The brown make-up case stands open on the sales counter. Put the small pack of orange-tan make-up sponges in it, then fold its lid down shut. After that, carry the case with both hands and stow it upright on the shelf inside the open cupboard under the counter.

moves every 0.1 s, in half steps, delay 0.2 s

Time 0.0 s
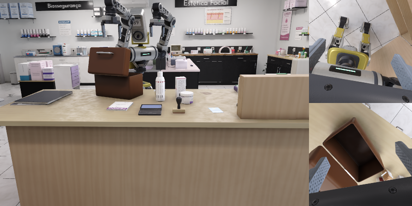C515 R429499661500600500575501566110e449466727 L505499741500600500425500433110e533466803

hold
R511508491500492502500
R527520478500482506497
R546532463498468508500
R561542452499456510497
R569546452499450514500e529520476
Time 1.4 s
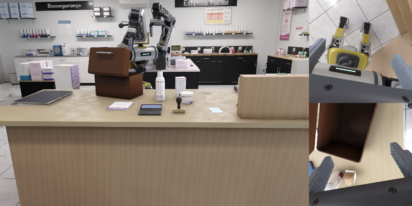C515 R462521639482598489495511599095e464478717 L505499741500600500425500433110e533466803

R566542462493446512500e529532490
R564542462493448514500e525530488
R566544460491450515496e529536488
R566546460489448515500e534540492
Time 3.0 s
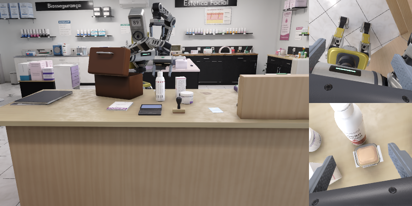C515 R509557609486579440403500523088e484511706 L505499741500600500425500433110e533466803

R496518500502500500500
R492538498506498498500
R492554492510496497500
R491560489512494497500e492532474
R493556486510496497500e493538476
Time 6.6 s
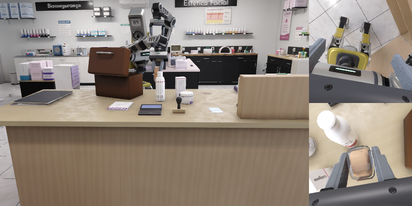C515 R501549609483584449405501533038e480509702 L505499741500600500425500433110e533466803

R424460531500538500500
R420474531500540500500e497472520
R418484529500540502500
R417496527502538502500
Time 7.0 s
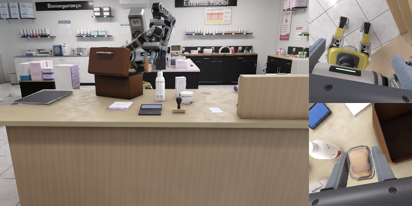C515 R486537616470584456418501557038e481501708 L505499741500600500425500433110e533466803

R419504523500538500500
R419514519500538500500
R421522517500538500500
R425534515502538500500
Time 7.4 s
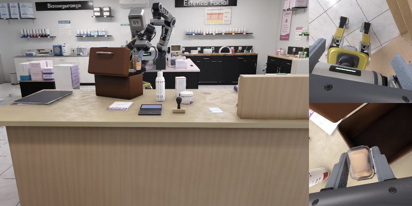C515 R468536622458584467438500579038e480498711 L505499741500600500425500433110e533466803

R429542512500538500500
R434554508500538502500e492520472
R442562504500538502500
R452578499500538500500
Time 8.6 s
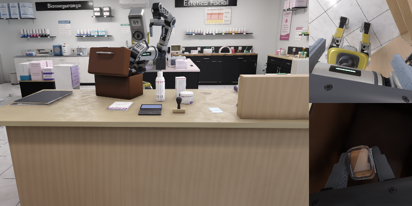C515 R439572624446584498496500600038e477516696 L505499741500600500425500434110e533466803

R500504498
hold
hold
hold
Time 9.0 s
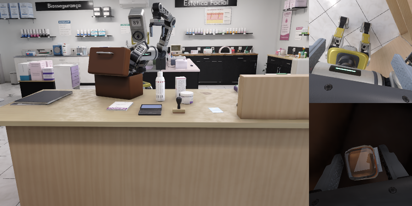C515 R439575624446584498496500600061e477517696 L505499741500600500425500433110e533466803

R500476502500500500506
R504450506500500498500
R519430513496504492500
R533424518493510486500
R543432521491514479500
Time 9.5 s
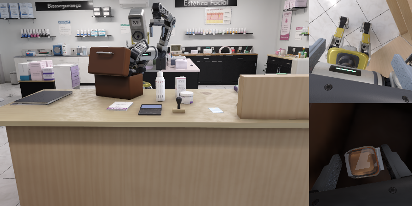C515 R439570624447585498496500600067e477514696 L505499741500600500425500434110e533466803

R547446519490518475492
R547460519492520472500
R545468517492522470489
R543476515492522470500
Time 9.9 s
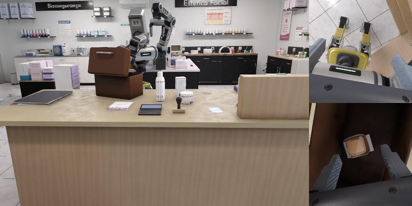C515 R448556628459591497507506600065e477504702 L505499741500600500425500434110e533466803

R541480514494522470496e489468513
R537486512496522470500e487470511
R535492512498522472495e491476509
R533500510498522472500
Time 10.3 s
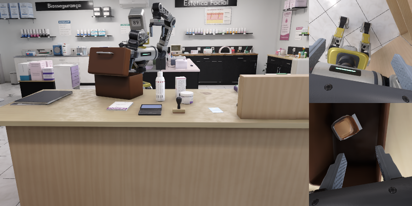C515 R457550632479598496525509597050e476497706 L505499741500600500425500434110e533466803

R533506510498520472500
R529522508499518476500
R524534507499512484500
R516544505500506492500
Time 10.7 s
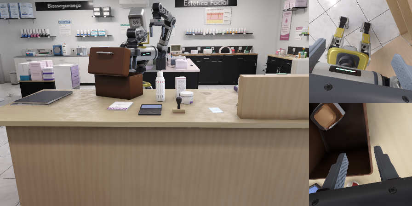C515 R465550634500600496541503591045e474493708 L505499741500600500425500434110e533466803

R508548504
R502546502
R500540500
R500532498
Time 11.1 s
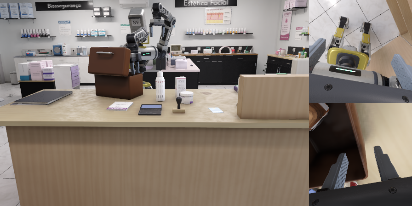C515 R468558635507600496547500588045e476495708 L505499741500600500425500434110e533466803

R500528500
R500518500
R500506500
hold
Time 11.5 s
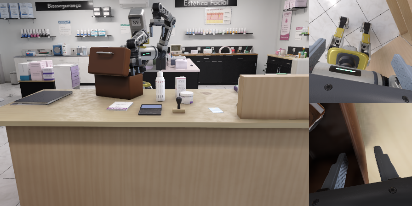C515 R468566635507600496547500588045e478498707 L505499741500600500425500433110e533466803

R500498500500500500460
R500498500500500500460
R500500500500500500460
R500500500500500500489
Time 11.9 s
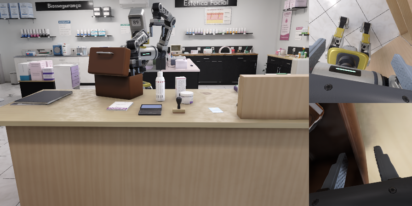C515 R468567635507600496547500588043e478498707 L505499741500600500425500434110e533466803

R500500500500500500500
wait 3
R499500510500494500500
R497500520500486500500e499484514
R496498530500480500500
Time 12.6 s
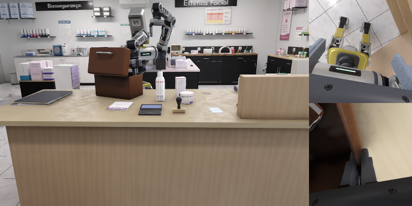C515 R469567635507600496547500588005e478498707 L505499741500600500425500434110e533466803

R494498538500474500500
R491498545500470500500
R489498551500466500500
R485498553500464500500
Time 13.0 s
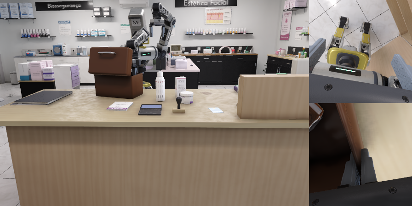C515 R468567641508600497535500594005e478494712 L505499741500600500425500433110e533466803

R483498553500464500500e488462535
R481498553500464500500e476454532
R479498551500464500500e478462529
R479498547500466500500
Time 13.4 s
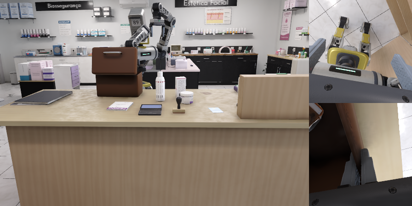C515 R465567653508600499510500600005e478488719 L505499741500600500425500434110e533466803

R480498541500468500500
R482498535500472500500
R486498527500476500500
R489498521500482500500
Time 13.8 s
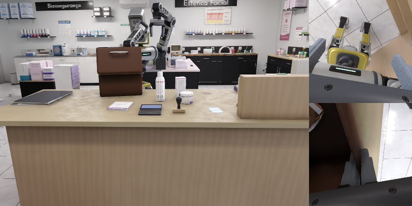C515 R460566663508600501484500599005e475482725 L505499741500600500425500433110e533466803

R493498514500488500535
R494498508500492500500
hold
hold
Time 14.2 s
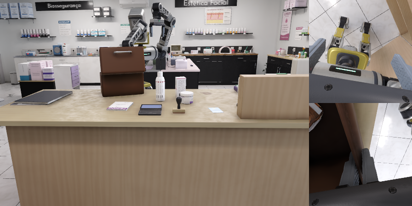C515 R458566668508600502471500596023e474479728 L505499741500600500425500434110e533466803

hold
hold
R500476498
R498450496
R496424492e483480519
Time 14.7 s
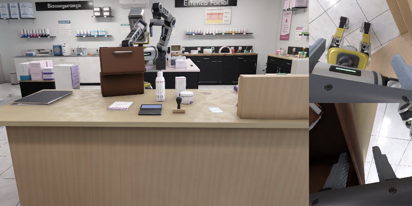C515 R457566668508600503469500595040e473479728 L505499741500600500425500434110e533466803

R491408487e477478515
R489400479e474480506
R488400473e474484496
R488402463494500502500e475486491
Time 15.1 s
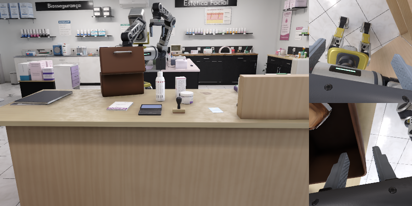C515 R456551666508600502469500595040e470475732 L505499741500600500425500434110e533466803

R485406455486498505500
R485408447479498509500
R486412439473498514500
R488420433469496516500
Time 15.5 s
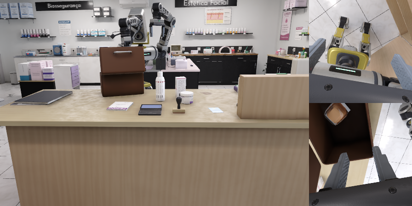C515 R454530659506600497469504595040e465472731 L504499741500600500425500434110e533466803

R490428428467496516497e493502484
R491436424467498516500e495504478
R495442420469500518500e498510468
R497452410469502520500
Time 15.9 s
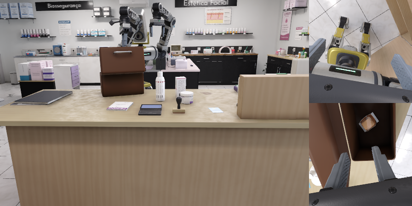C515 R451512645495597476465521591037e464473728 L505499741500600500425500433110e533466803

R500466402473506520495
R502492402481512521500
R505520410491516519500
R506544432501516512500
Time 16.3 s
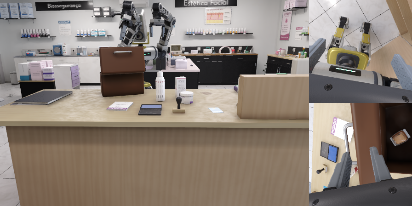C515 R450501626481588456463535586032e464477718 L505499741500600500425500434110e533466803

R503556456506516508500
R502552474508514506500
R503540486506508502500
R502524494502504500500
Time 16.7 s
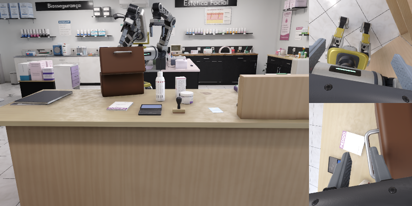C515 R451507612468585457469533589032e461489700 L505499740500600500425500434110e533466803

hold
hold
hold
R500514500500500500496
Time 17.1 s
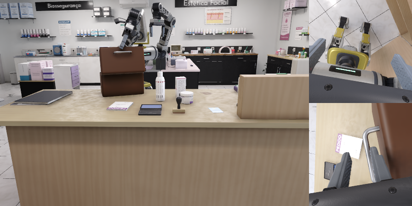C515 R451514609465586462474529592032e461493696 L505499741500600500425500434110e533466803

R500530502
R500538500
R502536496
R502532494
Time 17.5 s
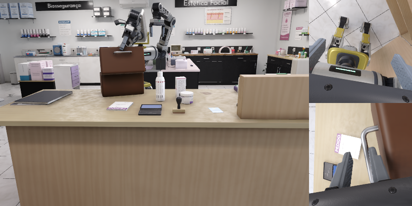C515 R451517609465586462474529592028e463493698 L505499741500600500425500434110e533466803

R502526496
R502514498
hold
hold
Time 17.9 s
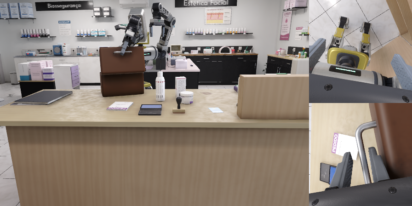C515 R451524608465586462474529592028e466495699 L505499741500600500425500434110e533466803

R498500500500500500481
hold
hold
R500498500500500500497
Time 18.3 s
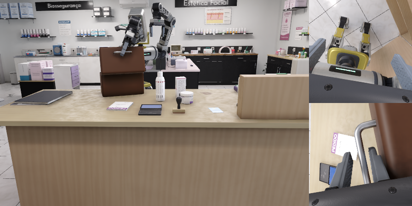C515 R451525608465586463474529592014e466495699 L505499741500600500425500434110e533466803

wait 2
R500498500500498500507
hold
Re490490501
hold
Re488486503
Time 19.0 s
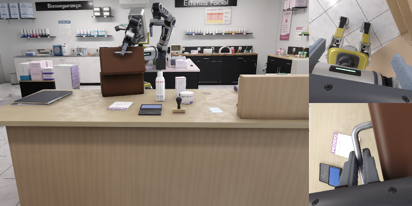C515 R451525608465586463474529592010e466495699 L505499741500600500425500434110e533466803

R495494518504498502500
R487488545508498502500
R480488571512498503500
R475494586516500507500
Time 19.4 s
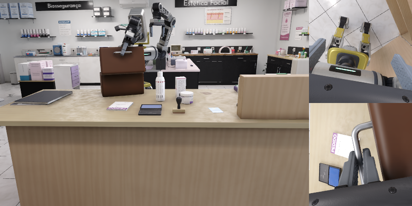C515 R451524609465586463474528592010e464492700 L505499740500600500425500434110e533466803

R473504592521500509500
R473516592520498507500e522472563
R473530590520498507500e518476559
R475540586520500507500e517486551
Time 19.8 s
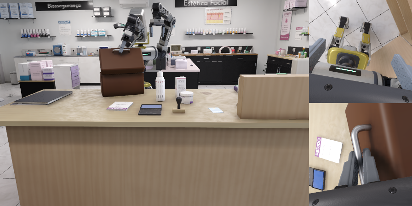C515 R446523626462588473473518595010e470485713 L504499741500600500425500434110e533466803

R478544571518500507500e518494539
R485540553514500505500e510494527
R490532535510500503500e499492516
R493526524508500502500e494494508
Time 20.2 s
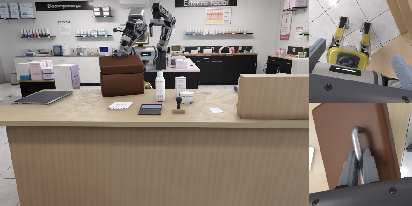C515 R441530645458590485472504596010e474481724 L505499741500600500425500434110e533466803

R495520516506500502500e498496504
R497516512506500502522
R498512508
hold
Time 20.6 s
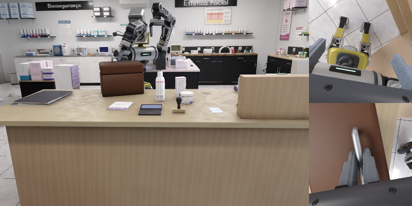C515 R439536651457590490472497596010e474479727 L505499741500600500425500433110e533466803

hold
hold
hold
R502476502 L497516482496500508500
R504452502 L494534460493498518500
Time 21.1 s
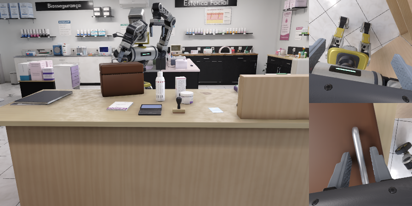C515 R439538652456590491472496596032e474480727 L505499741500600500425500434110e533466803

R498428500 L492552440488498529500
R484416499500500500507e470478500 L490562426482498537500
R458416499e458472497 L489568419479496543500e557538475
R434424498500500500516e453474489 L489568417479494545495
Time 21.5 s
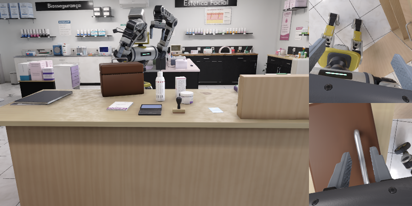C515 R439528652456590491472496596032e472478728 L503506733487599495427487433110e538469800

R422432495e451476485 L491566414477494545500
R418438495500500500512e449478483 L491564412475494546493
R416442495e447480481 L493564414475492544500
R414444495500500502512e445482479 L493564416474492542496
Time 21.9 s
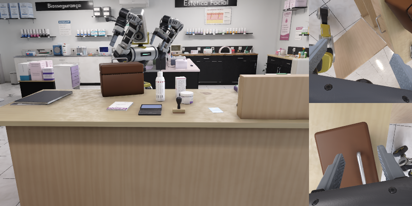C515 R426511652457590491472496596055e463472727 L501520715457588479439455435105e551479793

R412446495 L493564416474490542500
R410448495500500500509 L493564414474488540496
R410450495 L491564414474488536500
R410450495 L489564417474488532497
